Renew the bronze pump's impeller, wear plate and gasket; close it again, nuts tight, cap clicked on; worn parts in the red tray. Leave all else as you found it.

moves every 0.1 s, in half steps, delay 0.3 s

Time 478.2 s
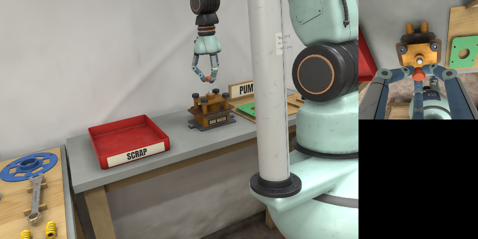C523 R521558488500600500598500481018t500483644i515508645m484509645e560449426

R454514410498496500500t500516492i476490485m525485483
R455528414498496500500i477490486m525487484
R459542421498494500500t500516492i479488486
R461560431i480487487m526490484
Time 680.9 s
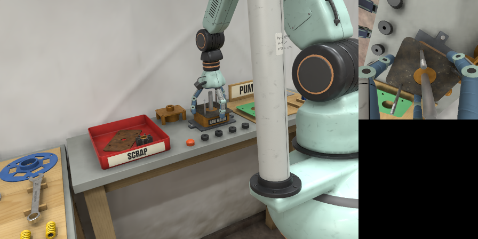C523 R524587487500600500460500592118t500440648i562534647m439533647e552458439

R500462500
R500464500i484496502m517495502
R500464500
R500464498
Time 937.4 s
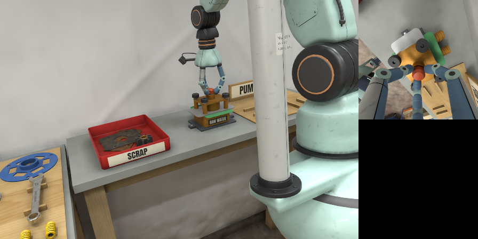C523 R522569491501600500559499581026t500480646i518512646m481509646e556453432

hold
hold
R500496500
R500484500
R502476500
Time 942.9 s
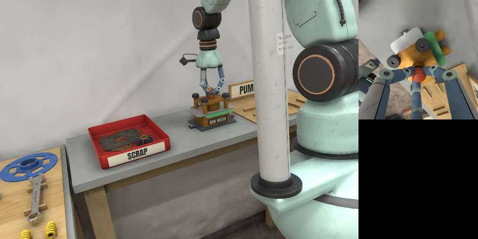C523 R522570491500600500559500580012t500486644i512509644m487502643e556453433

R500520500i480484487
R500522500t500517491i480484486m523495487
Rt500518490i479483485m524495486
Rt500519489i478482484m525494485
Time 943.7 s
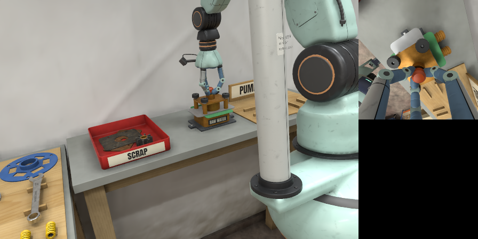C523 R522570491500600501559500581014t500486644i510512643m486499642e556453433

Rt500523486i475478480m530493481
Rt500524485i474477479m531493480
Rt500525485i474476478m533493479
hold
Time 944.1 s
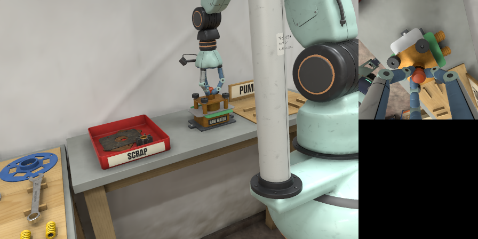C523 R522570491499600501559500581015t500486644i510513643m484498642e556453433

Rt500526483i473475477m535493477
R502524500t500527482i473474476m535493476
R504516500t500528482i473473475m536493475
R504504500
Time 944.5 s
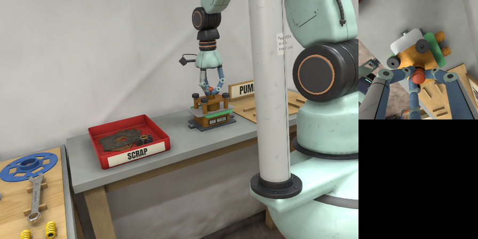C523 R522571491499600501559500581017t500485645i508515642m483496642e556453433

R504494500t500529481i474471474m538494474
R504484498t500530480i474470473m539494473
R506478499t500530479i476468472m538498475
R502478500t500523483i484463475m530504482
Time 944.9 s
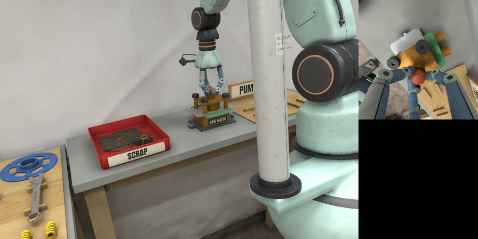C523 R522571491500600500559500581018t500485645i504517642m482494641e556453433

R500478500t500507497i491479487m523504488
R498484500t500508497i495481492m524503487
Rt500485513i522497517m497519512
Rt500489512i521496516m499518510
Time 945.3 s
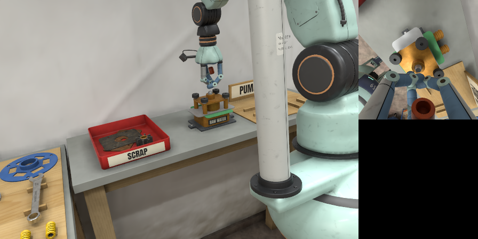C523 R523566491500600500559500580008t500505633i486508630m496486633e557452431

Rt500491510i519495514m502516508
R500500500t500500503i512494506m509510500
Rt500501500i508494503m511505498
Rt500498501i510496504m507507499
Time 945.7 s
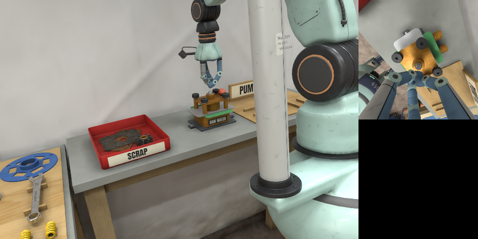C523 R522564491500600500559500580002t500500641i489507638m489491644e558451430

Rt500498501i509495504m508506499
Rt500499500i507494502m511505497
Rt500500499i506494501
Ri506495501
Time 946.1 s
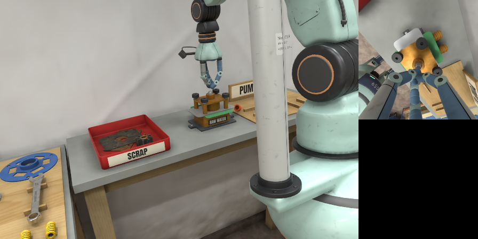C523 R522564491500600500559500580000t500498645i494507642m488496647e558451430

Rt500499500
Rm510505497
Ri506496502
Rt500499500
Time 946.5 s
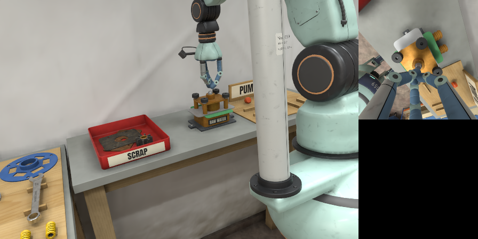C523 R522564491500600500559500580000t500498645i494507642m488496647e558451430

Rt500498500
Ri506497502m509505498
R502500502500498500500t500497501i505502502m505502498
R509496507502494500500t500490503i511506504m499505500
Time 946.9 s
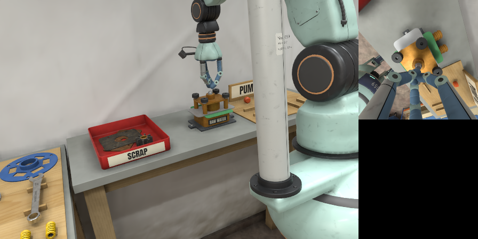C523 R522564491500600500559500580000t500498644i494507642m488496647e558451430

R522494517504486502500t500480503i519510505m491510501
R541496531506474503500t500477502i521511504m487513501
R560498543508462503500i518503502m492513501
R569500550512456503500t500494500i511499501m496509500
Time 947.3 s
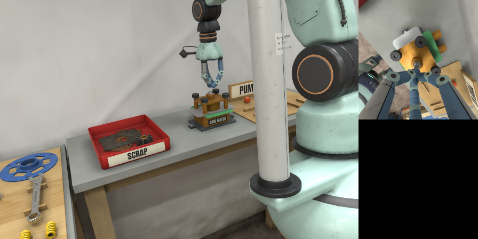C523 R524564492500600501557499582004t500493645i499510644m487497646e558451430

R571502552512456501500i506496500
R573502552512454499500t500501500
R570500554514454500500t500501500m501500500
R572500554514454500500t500502500i500499500
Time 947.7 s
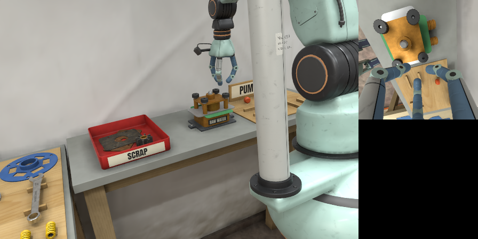C523 R537563502497600507531494595034t500474647i519515647m479511647e562451430

R572504554514454498500
R570512554515454496500i500499500
R565526550515456496500
R560550543514462498500t500501500i500499500
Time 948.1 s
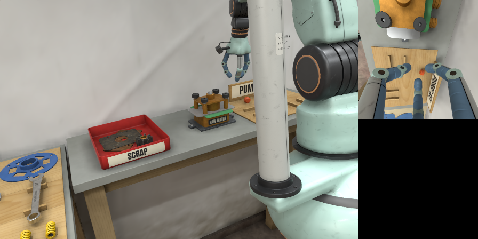C523 R552563513493599515497485599032t500475647i520513647m479512647e567451434

R548570536510470497500
R528580521506482497500
R513578510504490496500
R504558502
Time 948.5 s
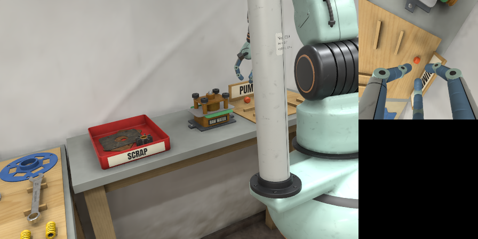C523 R566571524490597522468476592031t500477647i520512647m479512647e571455441

R502538500502500500500
R500516498
hold
hold
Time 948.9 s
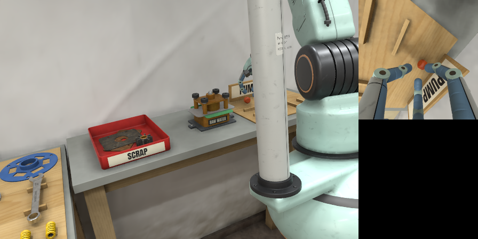C523 R569586526490597523461474589031t500477647i520512646m479512647e573462451

hold
R498504500500504500500t500505500i496497500m505497500
R496508498500510500500
R496510496500512500500t500505500i496497500m505497499
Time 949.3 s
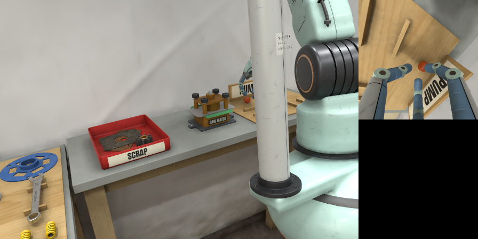C523 R569587526490597524462474589031t500477647i520512646m479512647e573463452

R497510494500512500500t500505500i496498500m506497499
R498512496500512500500t500505500i496498500m505497500
R498514496498510500500t500505500i496498500m504498500
R498514498498508500500t500505500i496497500m504498500
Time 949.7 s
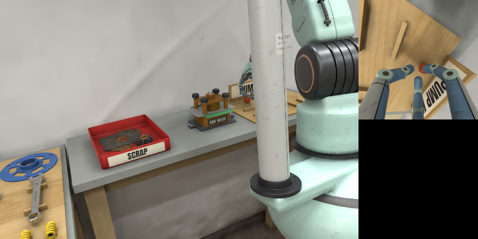C523 R568589525491597525468474591020t500482647i516509647m484509647e572463453

R498512498t500505500i496497500m505497500
R500512498t500505500i495497500
R500512500t500505500i495498500m505497500
R500510504t500505500i495498500m505497500
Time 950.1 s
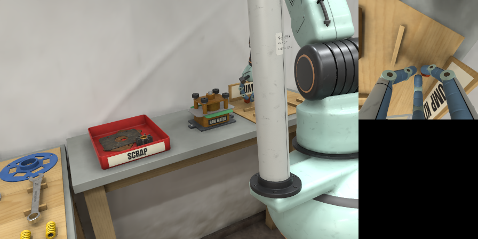C523 R568592525493597524474475593009t500488647i512507647m489506647e572464454

R497506508i495497500
R497500510t500504498i495497497m505497497
R497496510t500506497i493496496m507496496
R497492510
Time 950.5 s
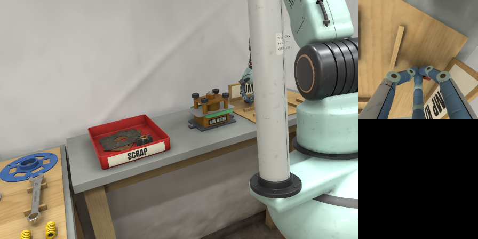C523 R568594525493597524474475593000t500493647i508505648m493504648e571465455

R497492512
R497492512
R497494510
R497494510m507495496
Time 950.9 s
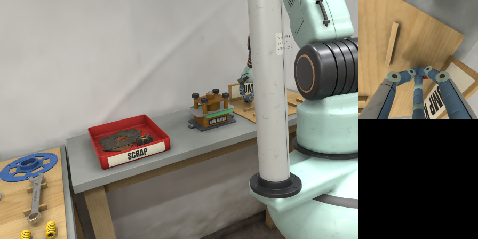C523 R567593527493597524474475593000t500494647i507504647m494504648e571466456

R499496512
R499496512
R497496512m507496497
R497496512
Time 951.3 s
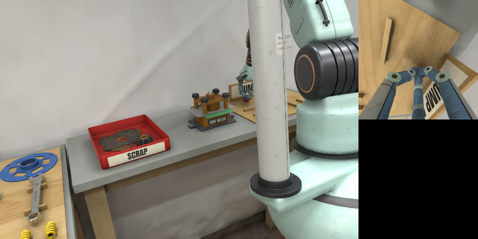C523 R566591530493597524474475593000t500494647i507504647m494504648e571466456

R497494510m506496496
R497486506
R500482502t500505497
R500488500m506497497
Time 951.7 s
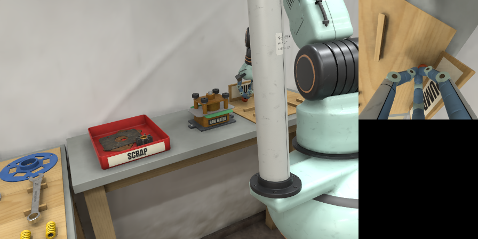C523 R566591532493597524474475593000t500493647i507504647m494504648e571467457

Rm506497497
Rt500504498
hold
Ri495497497
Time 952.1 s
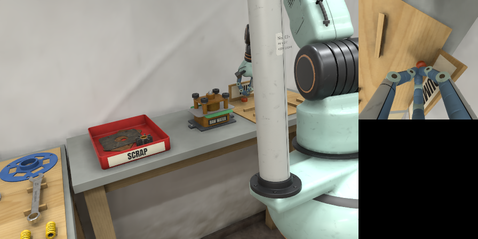C523 R566588533493597524474475593000t500494647i507504647m494504648e571466456

R500500500500498500500t500498499i500500498m500500498
R500500500498496498500t500487500i509505500m490506500
R500502500496492498500t500480500i515509500m484510500
R498502502494490497500i515509500m484509500
R498502502494490497500i510506500m490506500
R498502502494490499500
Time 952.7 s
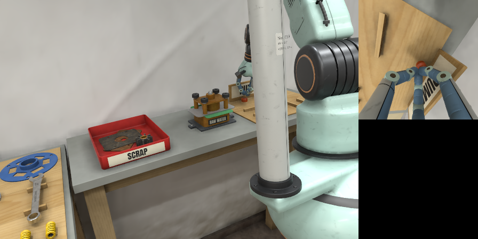C523 R566588533493597524473475593003t500490646i508505646m492505647e571466456

R498502500494490499500m499500500
R500500502496492498500
R500500502496494498500t500501500i500499500
hold
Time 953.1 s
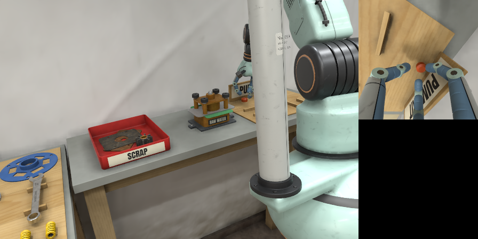C523 R565588533493598519465480592037t500473647i522513646m478514647e571468458

R500500500498498500500
hold
hold
R499502512
